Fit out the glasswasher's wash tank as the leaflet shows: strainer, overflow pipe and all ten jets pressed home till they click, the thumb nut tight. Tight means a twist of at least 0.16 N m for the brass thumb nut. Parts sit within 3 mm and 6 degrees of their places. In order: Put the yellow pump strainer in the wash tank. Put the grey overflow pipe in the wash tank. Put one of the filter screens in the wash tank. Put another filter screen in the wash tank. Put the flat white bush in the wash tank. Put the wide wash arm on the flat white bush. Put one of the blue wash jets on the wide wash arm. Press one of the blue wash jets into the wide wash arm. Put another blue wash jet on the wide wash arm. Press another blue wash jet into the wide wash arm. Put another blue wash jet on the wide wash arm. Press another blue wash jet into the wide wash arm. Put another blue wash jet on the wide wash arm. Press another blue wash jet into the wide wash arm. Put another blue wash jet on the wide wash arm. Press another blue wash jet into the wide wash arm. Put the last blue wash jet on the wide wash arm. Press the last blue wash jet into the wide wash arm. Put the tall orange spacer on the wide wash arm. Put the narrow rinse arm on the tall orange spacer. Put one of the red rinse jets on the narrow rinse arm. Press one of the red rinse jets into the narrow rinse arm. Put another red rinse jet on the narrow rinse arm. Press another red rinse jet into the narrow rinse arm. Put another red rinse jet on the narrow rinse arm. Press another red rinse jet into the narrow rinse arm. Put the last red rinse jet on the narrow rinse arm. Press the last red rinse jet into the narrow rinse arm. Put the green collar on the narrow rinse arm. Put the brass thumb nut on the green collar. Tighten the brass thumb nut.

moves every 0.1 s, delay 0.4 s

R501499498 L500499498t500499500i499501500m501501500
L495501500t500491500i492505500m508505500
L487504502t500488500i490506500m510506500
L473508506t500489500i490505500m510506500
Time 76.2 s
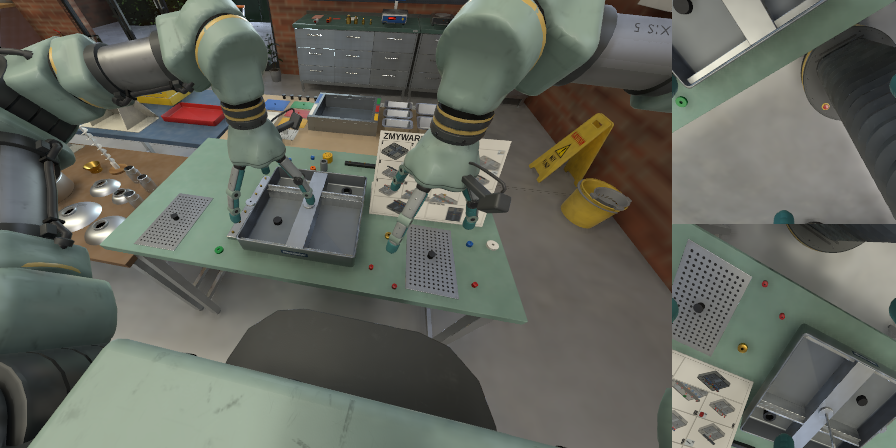C551 R537573315500600500402500519142t500418647i571541647m429541647e605521297 L469579335500600500598500481142t500582647i571459647m429459647e401532321

L459513509t500492500i491505500m509505500
L446518512t500494500i490505500m510505500
L437521514t500495500i490506500m510505500
L433522515t500495500i490506500m510505500
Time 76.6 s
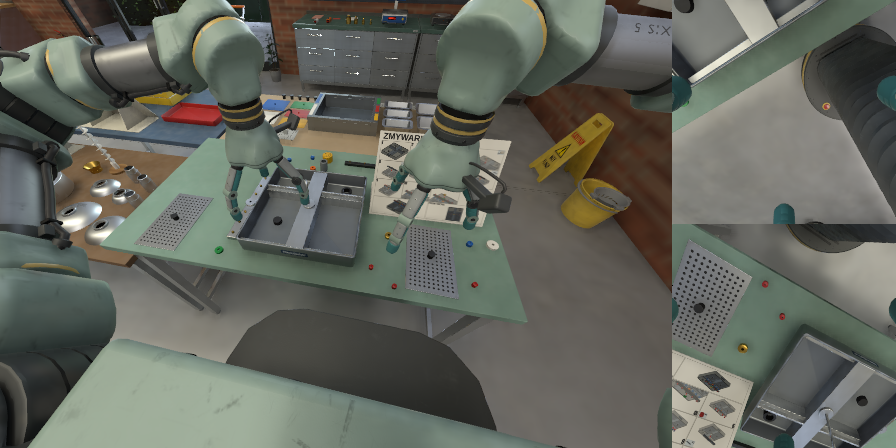C551 R537573315500600500402500519142t500418647i571541647m429541647e605521297 L466581336500600500598500481126t500571647i561465647m439465647e398533320

R500499499 L433522515t500493500i490506500m510506500
L440520514t500492500i490506500m510506500
L448518512t500492500i490506500m510506500
L459513509t500492500i490506500m510506500
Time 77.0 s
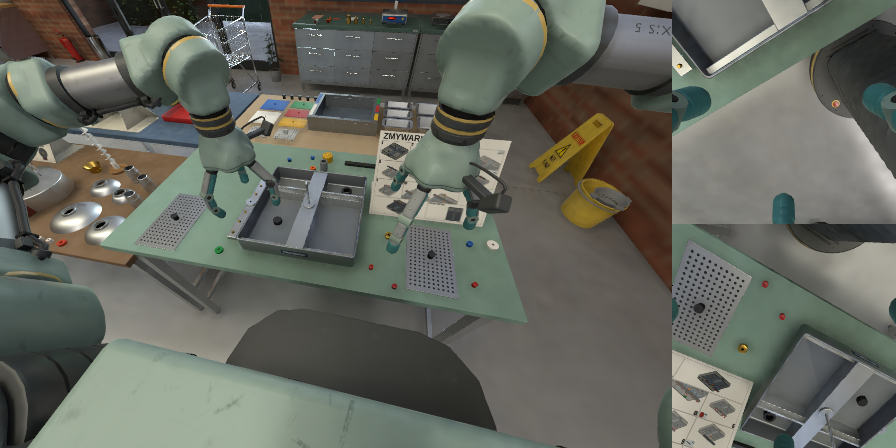C551 R538573315500600500402500519142t500418647i571541647m429541647e605521297 L449587340500600500598500481104t500564647i550471647m450471647e386538310

L470509506t500491500i490506500m510506500
L481505503t500491500i489506500m510506500
L490502501t500489500i495503500m506503500
Lt500488500i495503500m505503500
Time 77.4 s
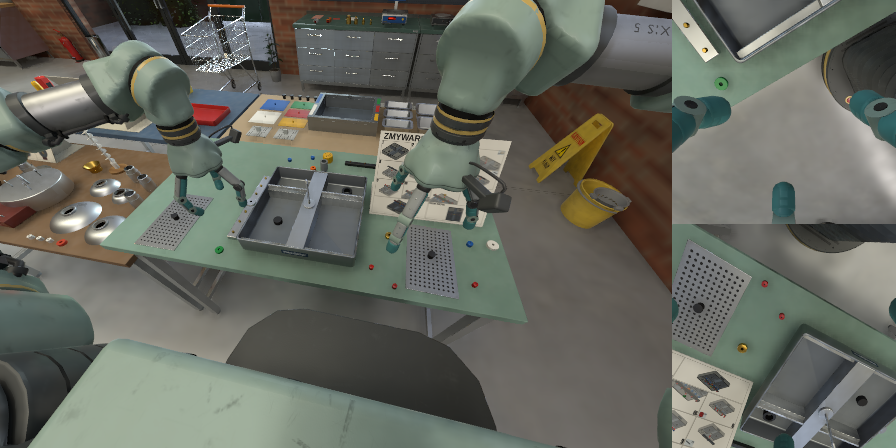C551 R538573315500600500402500519142t500418647i571541647m429541647e605521297 L432593345501600500598499481080t500554647i538478647m462477647e377542301

Lt500488500i497502500m504502500
Lt500497499i494503498m506504498
Lt500488496i482510493m518511493
Lt500496499i496502499m504502499
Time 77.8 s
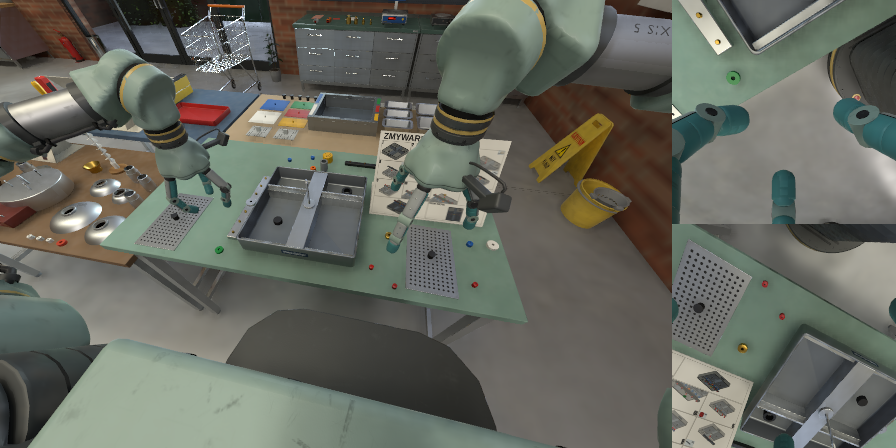C551 R538573315500600500402500519142t500418647i571541647m429541647e605521297 L427595346500600500598500481055t500539647i529483647m471483647e375543298

Lt500488497i490506496m510506496
Lt500501502i509495503m491495503
L502497498
hold
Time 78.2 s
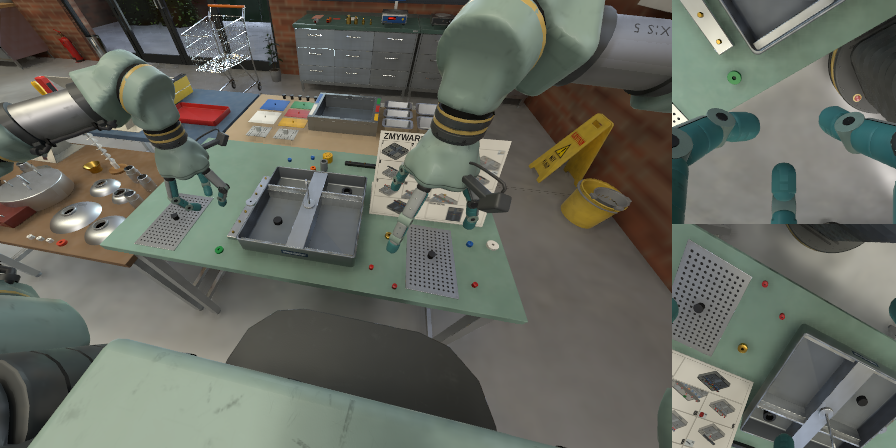C551 R538573315500600500402500519142t500418647i571541647m429541647e605521297 L427595346500600500598500481033t500530645i519489644m482489644e375543298

hold
L502498498i502499501m498499501
hold
L501498498
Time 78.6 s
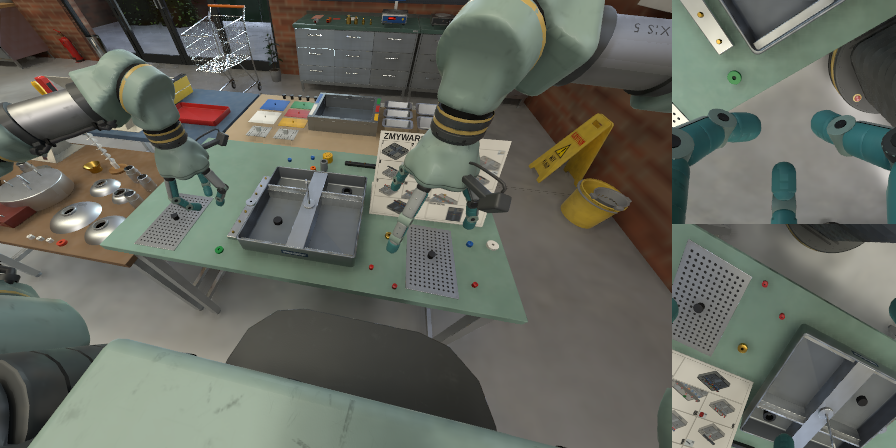C551 R538573315500600500402500519142t500418647i571541647m429541647e605521297 L427594346500600500598500481043t500530646i525485646m475486646e375543298

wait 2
B501500504
B502499514
B504497527
B506496540
B508495551
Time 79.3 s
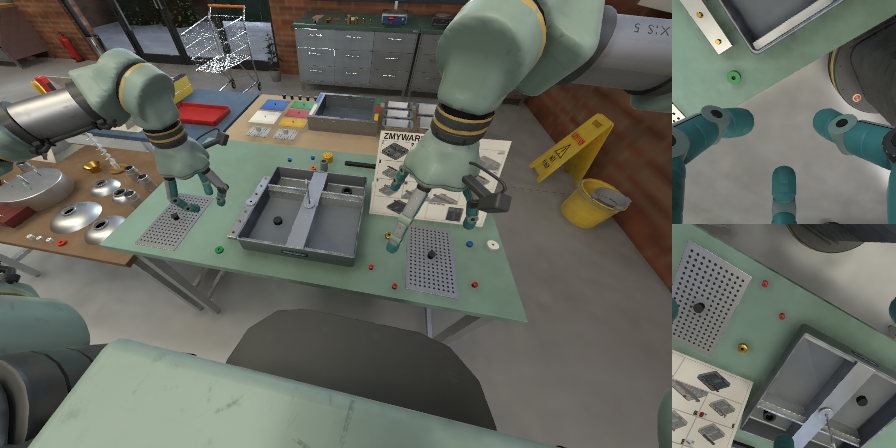C551 R538573315500600500402500519142t500418647i571541647m429541647e605521297 L427594345500600500598500481046t500531647i527484647m473485647e375543298

B509494561
B510493569
B512493576
B513493581
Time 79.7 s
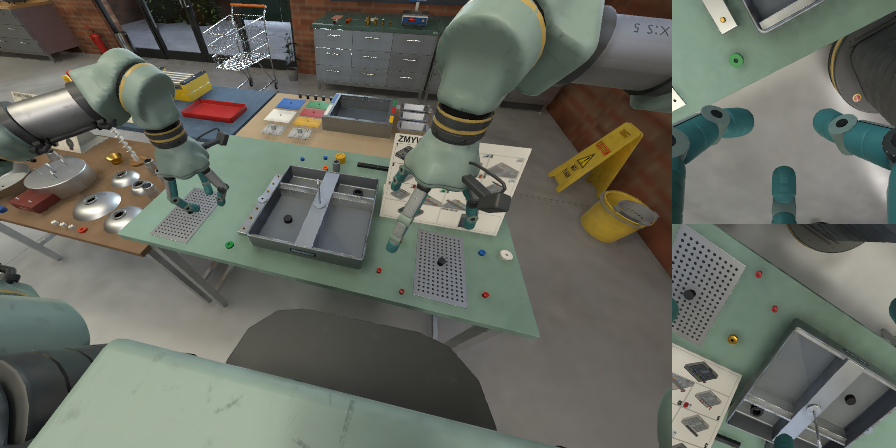C551 R538573316500600500402500519142t500418647i571541647m429541647e606521295 L427594346500600500598500481046t500531647i527484647m473485647e376543301

B513493585
B513492586
B513492585
B513492582
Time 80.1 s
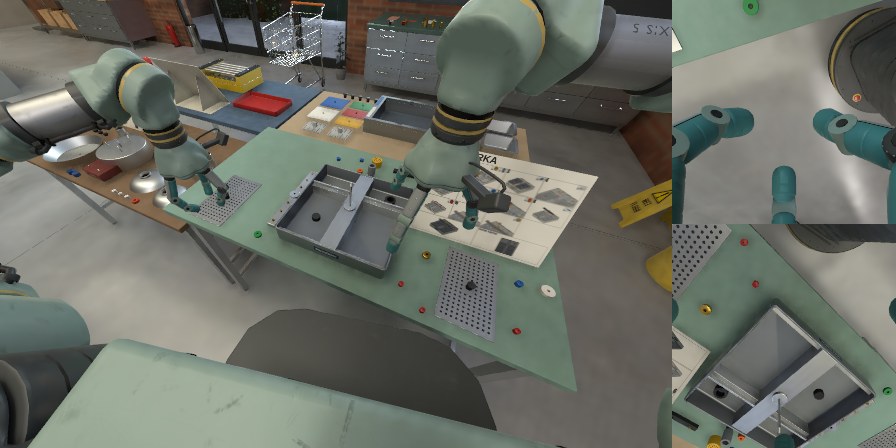C551 R538573315500600500402500519142t500418647i571541647m429541647e605521297 L427594346500600500598500481046t500531647i527484647m473485647e375543298

B512493577
B511494570
B509495561
B508495551
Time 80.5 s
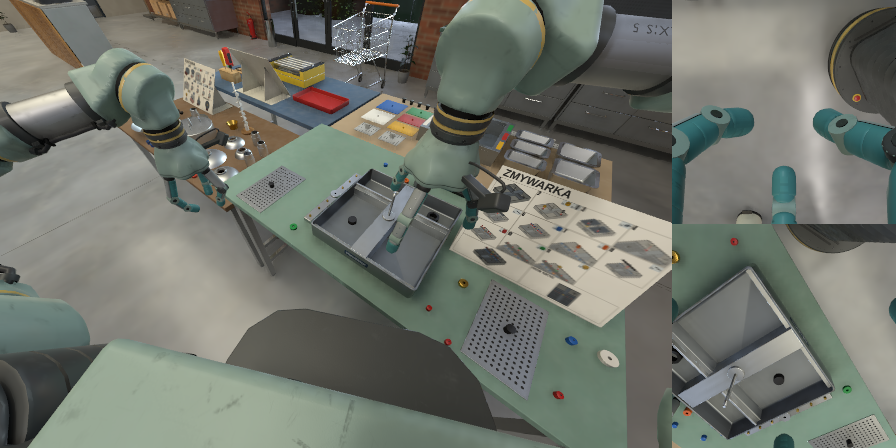C551 R538573315500600500402500519142t500418647i571541647m429541647e605521297 L427594345500600500598500481046t500531647i527484647m473485647e375543298

B506496540
B504497528
B502499515
B501499508
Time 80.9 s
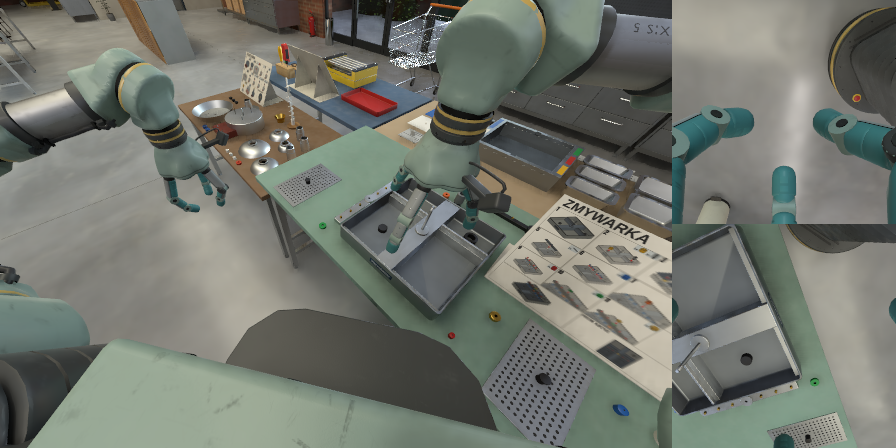C551 R538573315500600500402500519142t500418647i571541647m429541647e605521297 L427594345500600500598500481046t500531647i527484647m473485647e375543297

B501497511
B501495522
B502492534
B503490546
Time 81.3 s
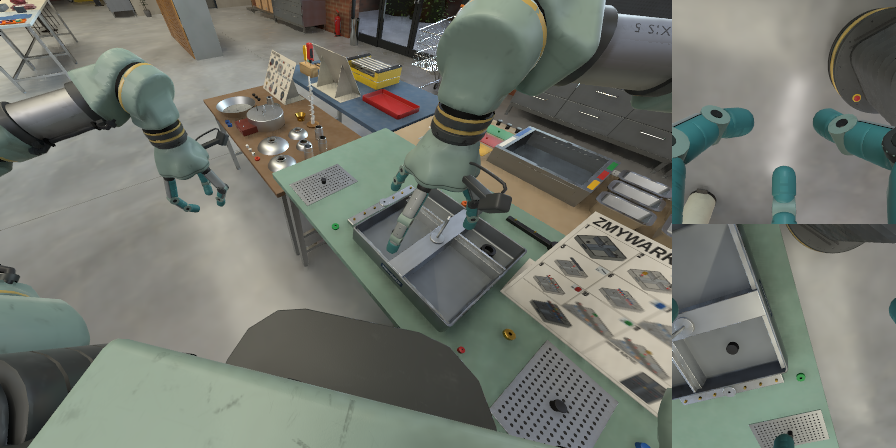C551 R538573315500600500402500519142t500418647i571541647m429541647e605521297 L427594345500600500598500481046t500531647i527484647m473485647e375543298

B504487556
B504486565
B505484573
B506482579
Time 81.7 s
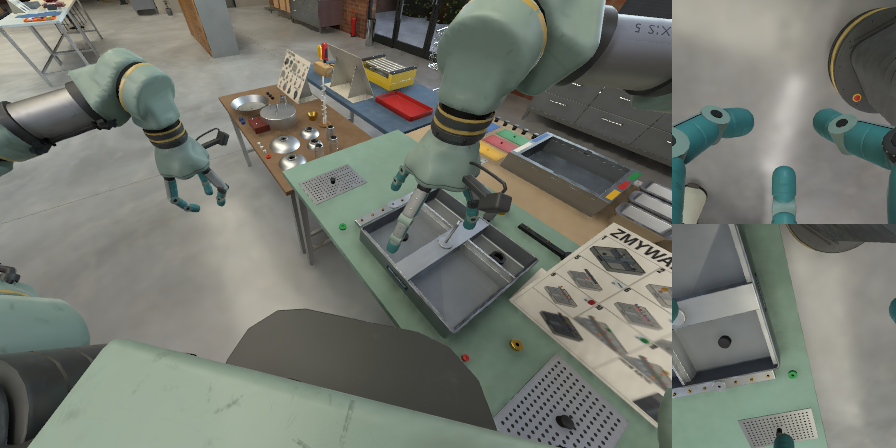C551 R538573315500600500402500519142t500418647i571541647m429541647e606521295 L427594345500600500598500481046t500531647i527484647m473485647e376543301

B506481583
B506481586
B506481587
B506481586
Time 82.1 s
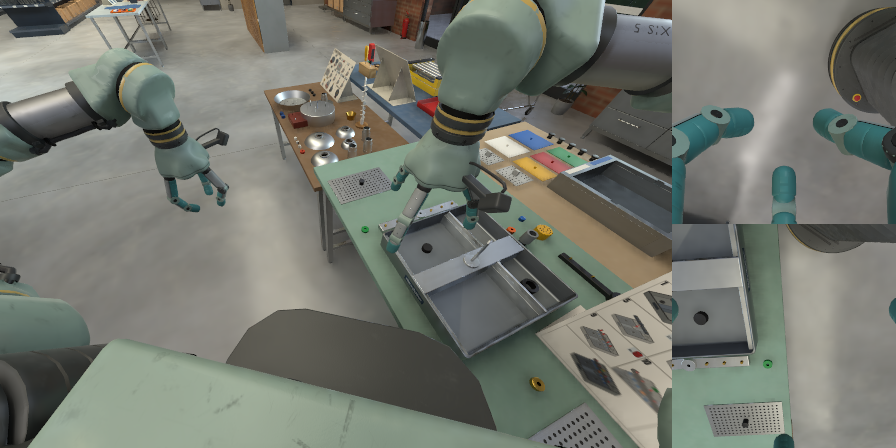C551 R538573315500600500402500519142t500418647i571541647m429541647e605521297 L427594345500600500598500481046t500531647i527484647m473485647e375543298

B506482582
B506483578
B505485572
B504486564
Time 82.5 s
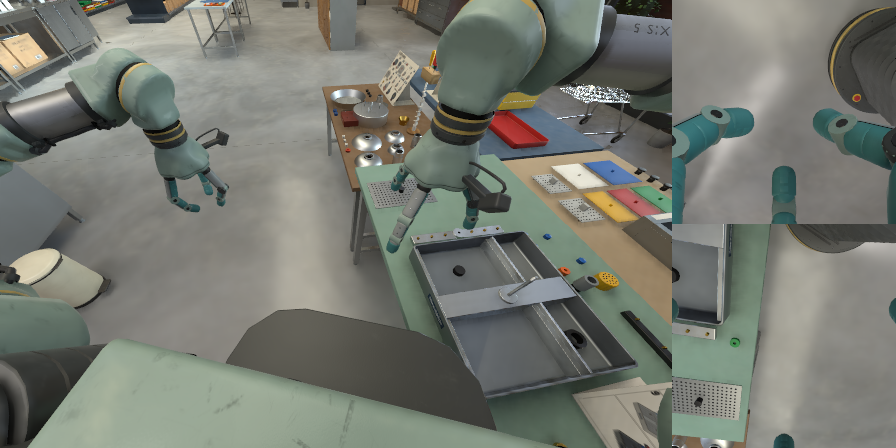C551 R538573315500600500402500519142t500418647i571541647m429541647e605521297 L427594345500600500598500481046t500531647i527484647m473485647e375543298

B503488554
B503490544
B502493534
B501495522
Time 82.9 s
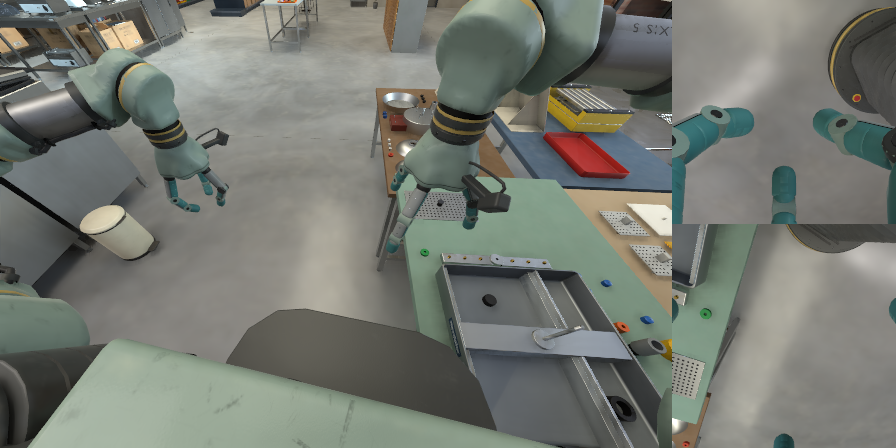C551 R537573315500600500402500519142t500418647i571541647m429541647e605521297 L427594345500600500598500481046t500531647i527484647m473485647e375543298

hold
hold
hold
hold
